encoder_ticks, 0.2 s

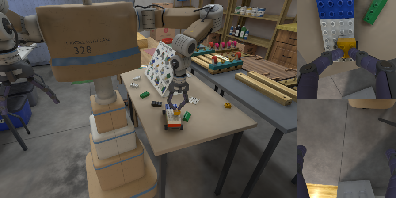R joints -42 144 58 126 -67 29 85, 319 -260 306, 0 0 -100, 0 100 0, 126, tips 0 -74 146, 0 74 147. L joints 97 48 -117 123 -69 -8 52, 301 304 117, 0 0 -100, 36 93 0, 7, tips 0 11 146, 0 -12 146. Torso joints 533. Base. Camera 876 -67 604, -78 30 -54, 38 93 -3
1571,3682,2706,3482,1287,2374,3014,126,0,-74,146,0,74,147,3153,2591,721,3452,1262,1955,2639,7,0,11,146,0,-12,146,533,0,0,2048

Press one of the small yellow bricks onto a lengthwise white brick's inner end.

1570,3682,2706,3482,1287,2374,3014,126,0,-74,146,0,74,147,3146,2582,717,3467,1258,1926,2661,0,0,4,143,0,-2,141,533,0,0,2048
